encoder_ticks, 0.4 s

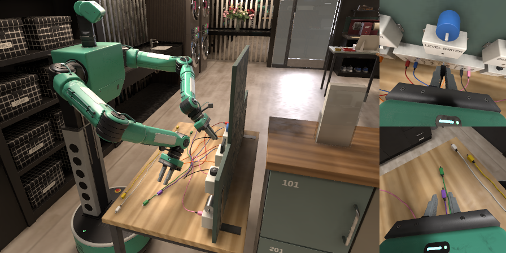R joints 73 27 -110 82 -108 101 -7, 545 -271 883, -24 -60 -76, -93 36 1, 28. L joints 84 12 -107 82 42 -65 89, 732 -12 1015, 65 1 -76, 0 -100 0, 13. Torso joints 780. Base. Camera 955 -1148 1649, -27 85 -45, 96 29 -1
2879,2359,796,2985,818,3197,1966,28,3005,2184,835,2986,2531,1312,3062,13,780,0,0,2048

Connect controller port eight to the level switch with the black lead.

2880,2359,796,2985,818,3197,1966,28,3002,2179,845,2934,2548,1339,3019,0,780,0,0,2048
